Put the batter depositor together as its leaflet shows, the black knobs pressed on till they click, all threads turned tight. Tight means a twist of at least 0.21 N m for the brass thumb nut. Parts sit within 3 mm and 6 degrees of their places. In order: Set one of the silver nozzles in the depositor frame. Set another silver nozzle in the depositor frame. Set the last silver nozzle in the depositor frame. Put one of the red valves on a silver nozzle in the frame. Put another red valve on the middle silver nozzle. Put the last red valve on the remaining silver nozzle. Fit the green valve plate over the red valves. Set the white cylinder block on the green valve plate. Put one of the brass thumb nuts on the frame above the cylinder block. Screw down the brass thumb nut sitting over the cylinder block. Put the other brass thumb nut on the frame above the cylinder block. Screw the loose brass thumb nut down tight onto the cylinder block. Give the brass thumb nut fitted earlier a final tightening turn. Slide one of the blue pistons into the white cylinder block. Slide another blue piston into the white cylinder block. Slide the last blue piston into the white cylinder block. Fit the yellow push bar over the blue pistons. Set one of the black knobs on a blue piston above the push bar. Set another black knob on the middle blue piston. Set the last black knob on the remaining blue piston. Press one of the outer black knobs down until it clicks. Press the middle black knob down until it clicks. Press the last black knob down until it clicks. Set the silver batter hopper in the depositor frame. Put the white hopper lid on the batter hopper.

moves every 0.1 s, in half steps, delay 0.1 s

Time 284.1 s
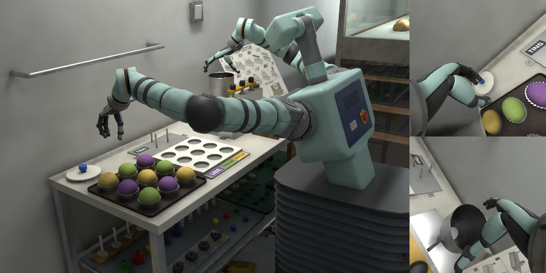C521 R515591661501600500406500534081t513469590i518609590m503609592e593579690 L424611544501600499586498449040t513487604i520435605m506434605e498573481

R590472546500512500500 L419560519501498503500e450496577
R598478551500514500500 L423556517e450508582
R601484550500514500500 L433550516501498503500
R602484549500514500500 L446538510
R602484549498514499500 L471520505
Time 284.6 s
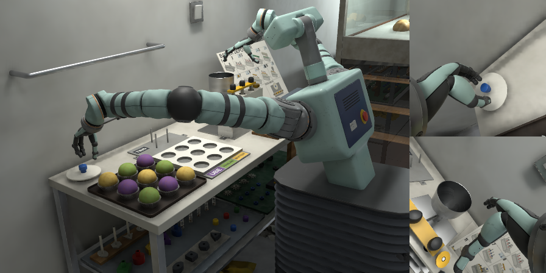C521 R538584673500600500410499544081t513468589i518610589m503611591e617575695 L402628549501600500587499451040t513487604i520435605m506434605e485574500

R601486550499514497500
R602486552501514498500
R602484552500514500500
R601486550498514499500
R599488549499514497500
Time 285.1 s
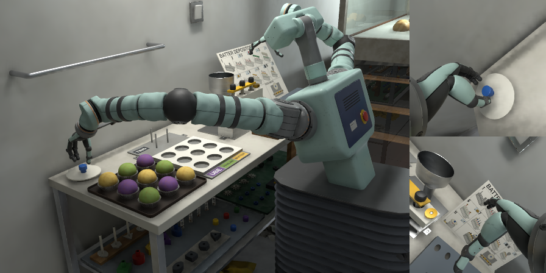C521 R565581687499600500417499555081t513468589i518610589m503611591e650572688 L398631550500600500587500451040t513487604i520435605m506434605e483576504

R597486548501514498500
R594486546501514498500
R579488539501512498500
R563490531500510500500
R535494515
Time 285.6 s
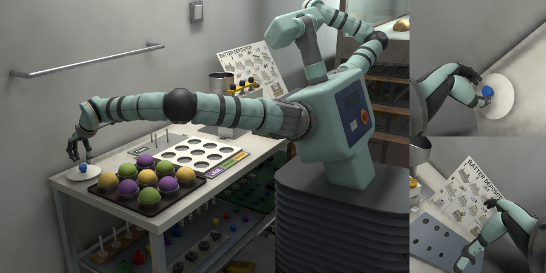C521 R591578700500600500424500565081t513468589i518610589m503611591e673567669 L398631550500600500587500451040t513487604i520435605m506434605e483576505

R511496505
hold
R501498498
hold
L503496499
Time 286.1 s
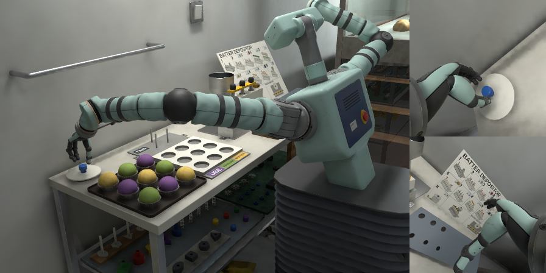C521 R595578702500600500426500567081t513468589i518610589m503611591e675567666 L398632550500600500587500451040t513487604i520435605m506434605e483576505

hold
R499498497
hold
hold
hold
L501508498
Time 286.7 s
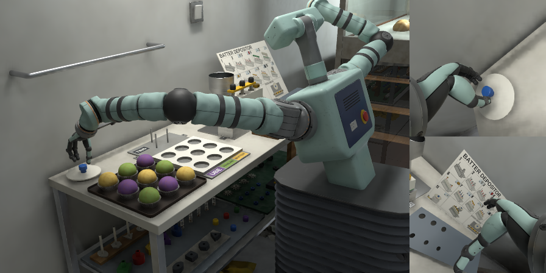C521 R595578702500600500426500567081t513468589i518610589m503611591e675567666 L398632550500600500587500451040t513487604i520435605m506434605e483576505

L502520497499498502500
L502522497
L501518498
L503508499
hold
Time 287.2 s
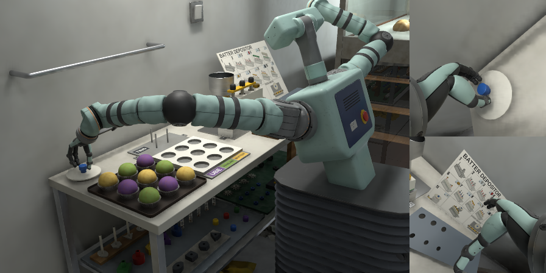C521 R595578702500600500426500567081t513468589i518610589m503611591e675567666 L398637549500600500587500452040t513487604i520435605m506434605e482578505

hold
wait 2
Lt500494500i500505500m500505500
hold
Li500505500m500505500
Lt500495500i500505500m500505500
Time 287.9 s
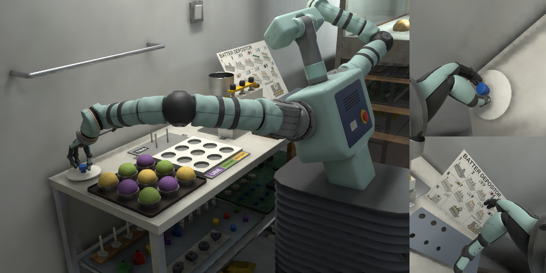C521 R595578702500600500426500567081t513468589i518610589m503611591e675567666 L398637550500600500588500452033t513483604i520438605m506438605e482578505

Lt500496500i500505500m500505500
Lt500496500i500506500m500505500
Lt500496500i500506500m500505500
Lt500498500i500506500m500505500
Li500502499m500501499
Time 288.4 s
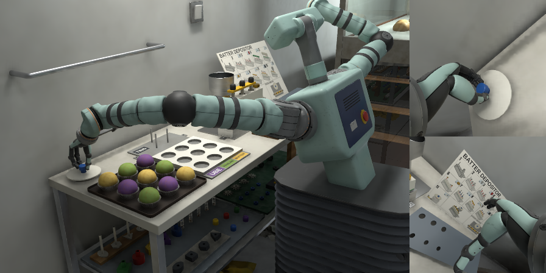C521 R595578702500600500426500567081t513468589i518610589m503611591e675567666 L398637550500600500588500452022t513479605i520445606m506444605e482578505

Lt501491497i499504498m500502498
Lt501484495i499506497m500505497
Lt501482495i499507498m499506498
L503490499t501484496i499508498m499507498
L506476502
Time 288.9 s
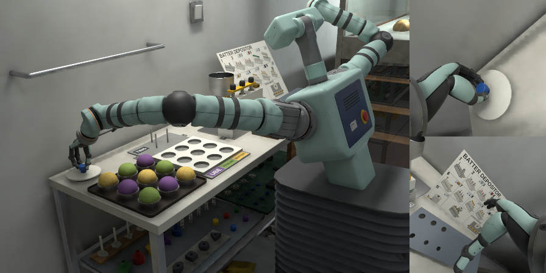C521 R595578702500600500426500567081t513468589i518610589m503611591e675567666 L398637550500600500587500452019t513477604i520445605m506445604e482578505

L516464512500502500500t502486496i498509498
L534458529500506500500
L552454545500510500500
L565452558500512500500
L570456564500512500500e511472498
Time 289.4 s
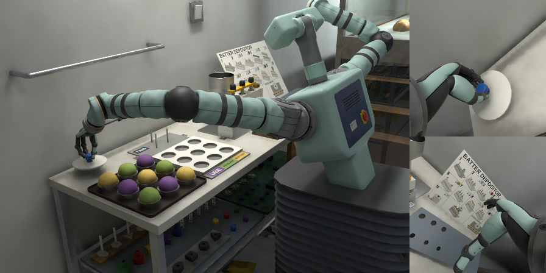C521 R595578702500600500426500567081t513468589i518610589m503611591e675567666 L404628556499600500585500448019t513477604i520445606m505445605e484573502

R503498499 L573458568501512498500e509472504
L574458569501512498500e506474509
L576458567500514500500e502480511
L576460567500514500500e502480515
L574460566501512498500
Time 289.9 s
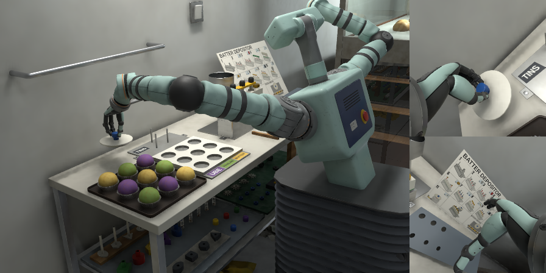C521 R595578702500600500426500567081t513468589i518610589m503611591e675567666 L424617574499600500579501438019t513477604i520445606m505445605e488566501

L573460568501512498500
L573458568501514498500
L574460566501514498500t500485496i499509497
L574458566500512500500e502468544
L574460566500512500500
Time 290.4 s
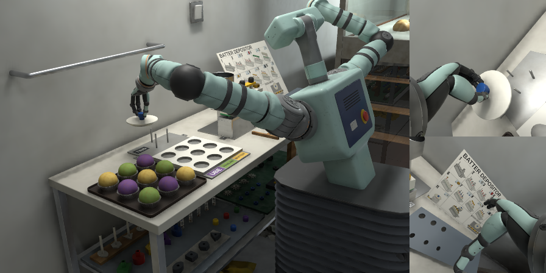C521 R595578702500600500426500567081t513468589i518610589m503611591e675567666 L444607594499600500570501429019t513477604i520445606m505445605e488560507

L572460565500514500500
L571460567501514498500
L571460567501512498500
L572458565500512500500e514468559
L572458565500514500500e519466560
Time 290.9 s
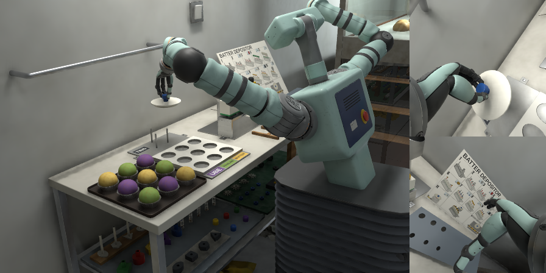C521 R595578702500600500426500567081t513468589i518610589m503611591e675567666 L464597613499600500562500421019t512477605i520446605m505446605e490552520

L572460565501514498500
L572458565503512499500
L572460565502512501500
L570460564500512500500
L572460565501512498500
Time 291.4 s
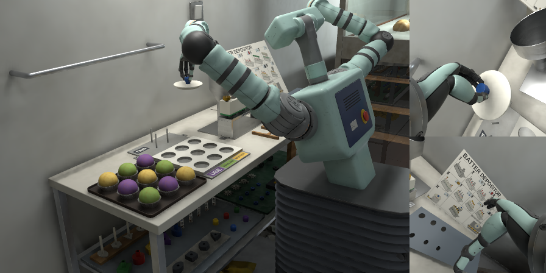C521 R595578702500600500426500567081t513468589i518610589m503611591e675567666 L484586632499600500551500414019t512477605i520446605m505446605e496544537

L573460564502514501500
L573462564502514501500
L572464565503512499500
L567480562503512499500
L563504554500510500500
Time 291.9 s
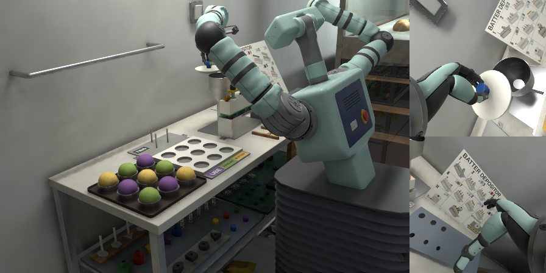C521 R595578702500600500426500567081t513468589i518610589m503611591e675567666 L504576651499600500540500409019t512477605i520446605m505446605e505540556

L546524539500506500500
L523534520
L508528503
L502512497
Lt502485495
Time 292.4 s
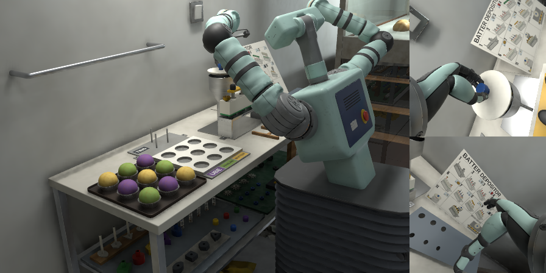C521 R595578702500600500426500567081t513468589i518610589m503611591e675567666 L514583661499600499536500407019t512477605i520446605m505446605e509543566

hold
hold
hold
hold
hold
hold
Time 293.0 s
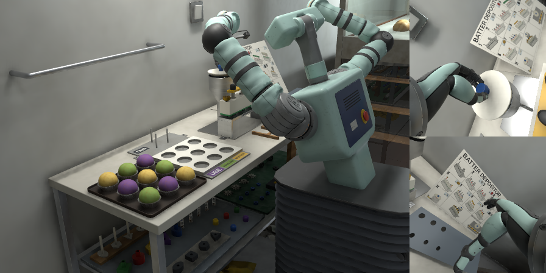C521 R595578702500600500426500567081t513468589i518610589m503611591e675567666 L514583661499600500536500407019t512477604i520446605m505446605e509543566

L499496494
hold
L499496494
hold
hold
hold
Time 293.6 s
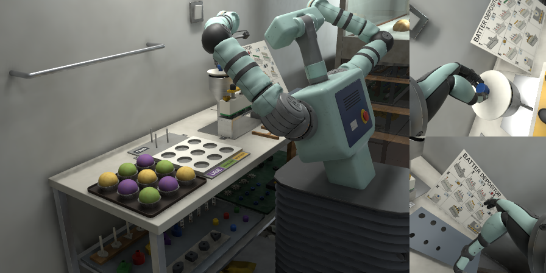C521 R595578702500600500426500567081t513468589i518610589m503611591e675567666 L514583661499600500536500407019t512477604i520446605m505446605e509543565

L502500497503500499500
L502502497504500498500
L500504496
L500504496
L499504497
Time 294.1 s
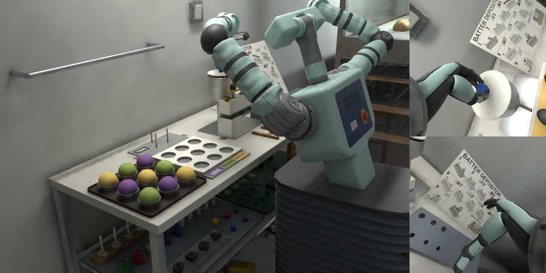C521 R595578702500600500426500567081t513468589i518610589m503611591e675567666 L514584661500600501536501407019t512477604i520446605m505445605e508543565

L499504497
L502504497
L502504497
L500502496
hold
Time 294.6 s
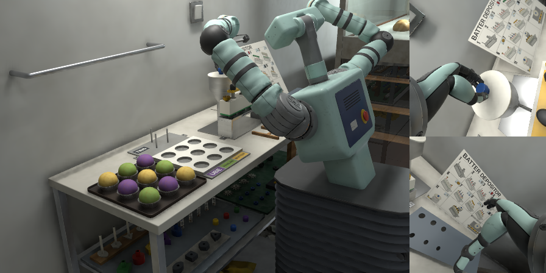C521 R595578702500600500426500567081t513468589i518610589m503611591e675567666 L514586661500600501536501407019t512477604i520446605m505446605e507544565

hold
Lt502488497i499507498m500505499
L499500497t501495499i500503499m500502499
Lt500501500i500499500m500499500
L499498497t500501500i500499500
Lt500502500i500498500m500498500
Lt500502500i500498500m500497500
L502494497t500505500i500494500m500495500
L502488497t500507500i500492500m500493500
L502476494m500494500
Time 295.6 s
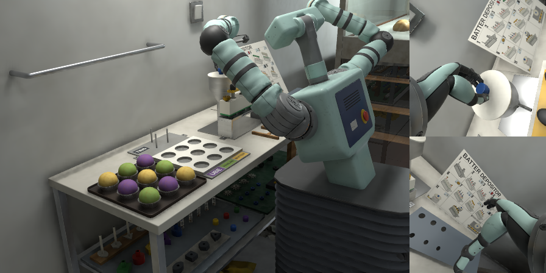C521 R595578702500600500426500567081t513468589i518610589m503611591e675567666 L514586661500600501536501407026t512480604i520442605m505442605e507544565

L500462488t500503500
L497458460m501498500
L493460429
L492466409e469490423
L491472399e463500417
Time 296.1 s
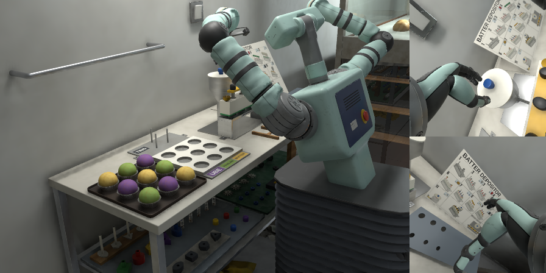C521 R595578702500600500426500567081t513468589i518610589m503611591e675567666 L513578653500600502536502407038t512486604i520435605m505436605e506540557

L490478396e463510417
L492480402498500499500e467516422
L492482416
L494486435
L499490461e487510475
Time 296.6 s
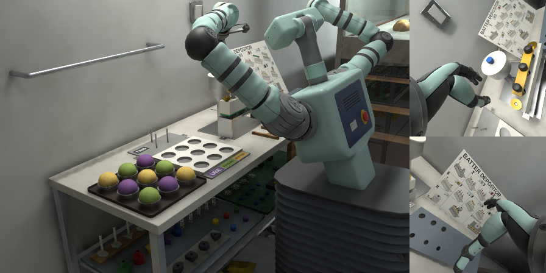C521 R595578702500600500426500567081t513468589i518610589m503611591e675567666 L511572627500600502536502407038t512486604i520435605m506436605e497542534

Le492508497
hold
hold
hold
hold
